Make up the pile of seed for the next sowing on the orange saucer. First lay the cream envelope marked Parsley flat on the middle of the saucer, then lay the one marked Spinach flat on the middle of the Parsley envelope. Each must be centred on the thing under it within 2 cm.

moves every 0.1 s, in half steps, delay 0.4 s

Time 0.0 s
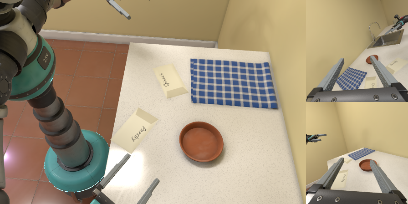C555 R492657313557510582577528443080e399668292 L486632436565506424429540442080e395667500

hold
R500496500 L500496500
R500484500e500482500 L500484500e500482500
R500466500e500466500 L500466500e498466499
R500454500e500456500 L500454500e502456501
R500448500e500454497 L500448500e506452505
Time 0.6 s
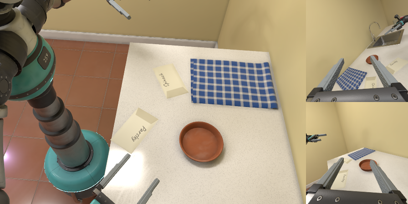C555 R492657313557510582577528443080e399668292 L486632436565506424429540442080e395667500

R500454500e501458498 L500454500e503456503
R500460500e500460500 L500460500e500460500
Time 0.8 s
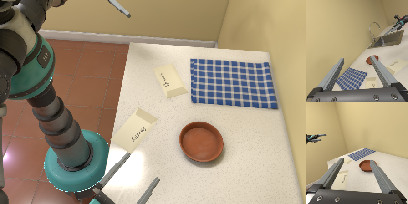C555 R492654313557510582577528443080e399667291 L486629436565506424429540442080e395666500

R500462500e500460500 L500462500e498462499
R500462500e500460500 L500462500e498462499
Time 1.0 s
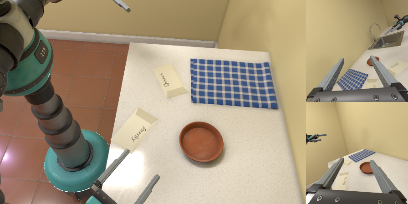C555 R492648313557510582577528443080e399662291 L486623436565506424429540442080e395661500

R500462500e500462500 L500462500e498462499
R500470500e500464503 L500470500e495466496
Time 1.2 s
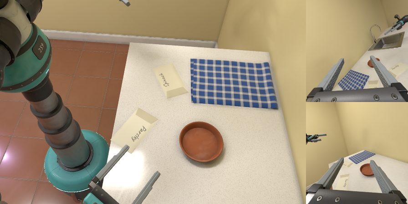C555 R492643313557510582577528443080e399657291 L486618436565506424429540443080e396655501

R500484500e499478504 L500484500e494480495
hold
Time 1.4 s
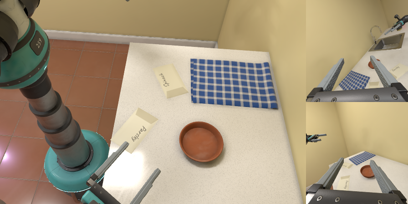C555 R492639313557510582577528443080e399652291 L486614436565506424429540443080e396651501

hold
hold
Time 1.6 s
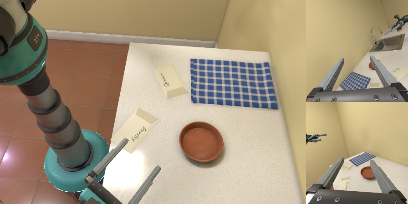C555 R492635313557510582577528443080e399648291 L486610436565506424429540443080e396647500

hold
R501506508500506506500
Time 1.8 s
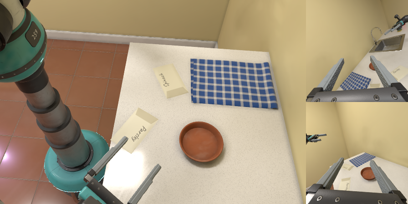C555 R492634313557510582577528443080e399645292 L486609436565506424429540442080e395644500

R503518515502512513494
R503528524504516520500
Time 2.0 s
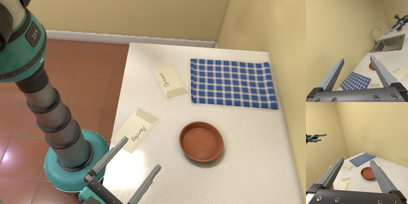C555 R492634313557510582577528443080e399645292 L486609436565506424429540442080e395644500

R502532528505520522495
R502534531505524525500
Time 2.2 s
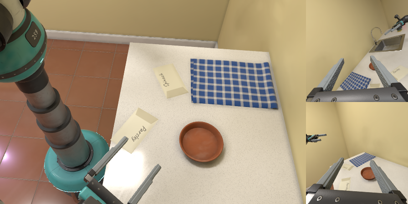C555 R492634313557510581577528443080e399645292 L486609436565506424429540442080e395644500

R504536532506524526496
R504538532505524528500
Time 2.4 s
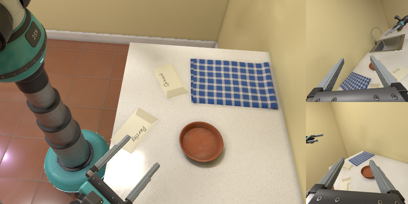C555 R492637315561513578572533439074e396646292 L486609436565506424429540442080e395644500

R502538531505524528496
R501538533505524525500
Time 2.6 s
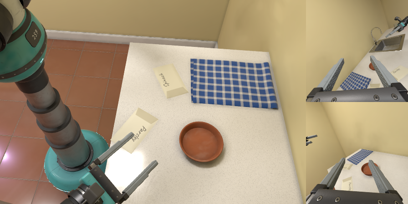C555 R492640318566517573563541434071e392647293 L486609436565506424429540442080e395644500

R501538533505524525497
R501538533505524528500
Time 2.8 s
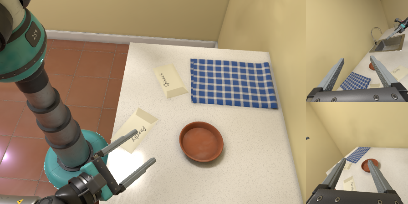C555 R493644322570523567552548429067e387647293 L486609436565506424429540442080e395644500

R501540533505524528496e504466480
R498540533506524526500e512484489
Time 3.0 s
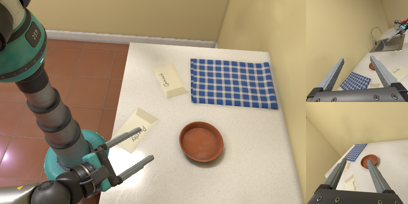C555 R493648326574529561540554426063e384644293 L486609436565506424429540442080e395644500

R498538533506524526496e518508500
R498538530505524528500e525530514
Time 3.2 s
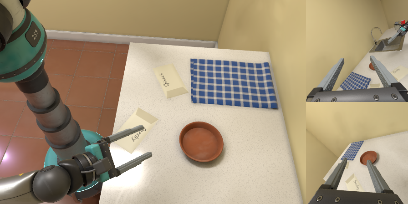C555 R493653329576536555527559424060e381641291 L486609436565506424429540442080e395644500

R499538528505526528496e530544523
R498540530505526528500
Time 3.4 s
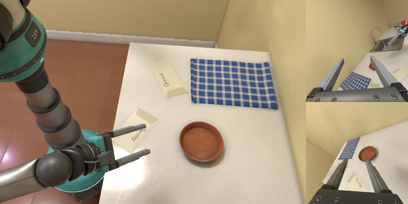C555 R493657333576543548514562423056e382637288 L486609436565506424429540442080e395644500

R498538530505526528497
R498538530506526526500
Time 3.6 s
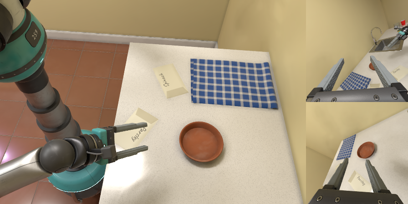C555 R493661337576549543501565424052e383638288 L486609436565506424429540442080e395644500

R497538531506524526496
R497538531503524527500
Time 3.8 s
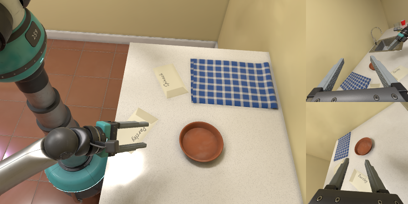C555 R493666340574557536487565426048e387643291 L486609436565506424429540442080e395644500

R497540531503524527496
R495540533505524528500
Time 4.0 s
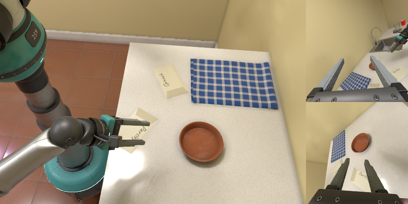C555 R492670344571563530473565429045e391648294 L486609436565506424429540442080e395644500

R494538534505524528497
R494540534505524528500
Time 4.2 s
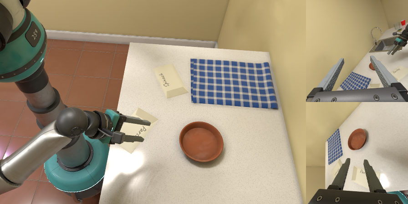C555 R492674347567570526460563433041e396653299 L486609436565506424429540442080e395644500

R494540534506524526497
R496540536505524525500e544510535
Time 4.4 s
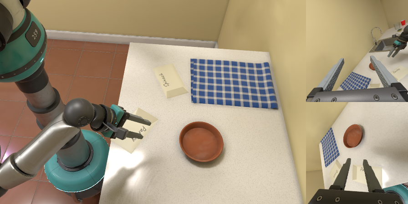C555 R492678351562576521448559439037e401658304 L486609436565506424429540442080e395644500

R494542537503524527500e550498519
R494546534505522525500e546492513
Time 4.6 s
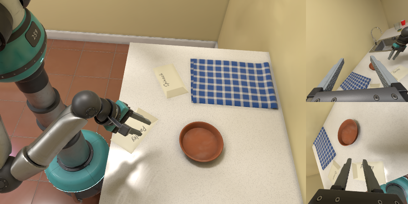C555 R491682355555582517436554445034e406662309 L486609436565506424429540442080e395644500

R494546534506520524500e538492511
R495538527503516518500e532492509
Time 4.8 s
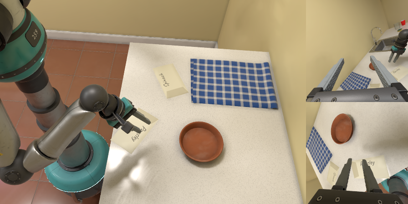C555 R491687359548587514426548453031e411664315 L486609436565506424429540442080e395644500

R496528520502512513500e523492504
R498516511e513494500
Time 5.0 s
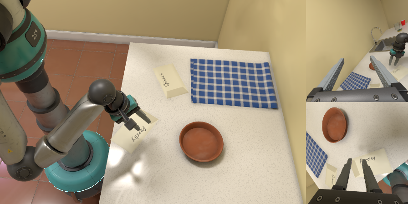C555 R490692363540591511418541460031e416664317 L486609436565506424429540442080e395644500

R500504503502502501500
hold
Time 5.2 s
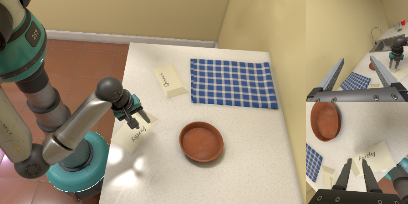C555 R489696367533594510412535467031e420664319 L486609436565506424429540442080e395644500

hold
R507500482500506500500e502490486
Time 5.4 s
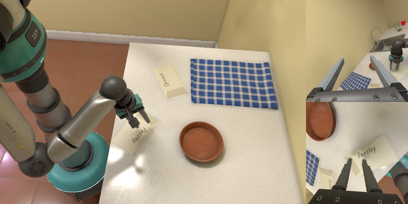C555 R489699369530595509410531471031e423663319 L486609436565506424429540442080e395644500

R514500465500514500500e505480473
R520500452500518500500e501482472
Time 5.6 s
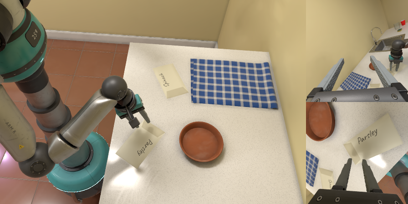C555 R489699369530595509409531471031e424662319 L486609436565506424429540442080e395644500

R521498447501520498500e497490479
R518498455501518498500
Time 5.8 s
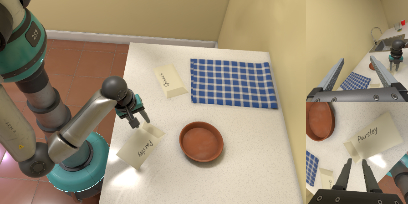C555 R489699368530595509409531472031e424662319 L486609437565506424429540442080e395644500

R513500466498514499500
R507500482
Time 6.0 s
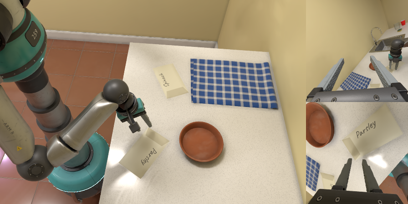C555 R491700363530595507408531478031e424660316 L486609436565506424429540443080e395644500

R502500494500502500500
R501500498
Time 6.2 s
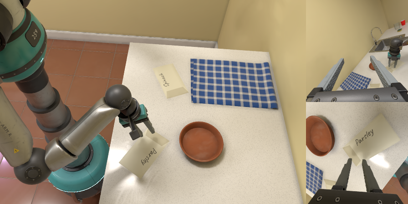C555 R494699358531595505406532485031e424659314 L486609436565506424429540442080e395644500

hold
R501498498
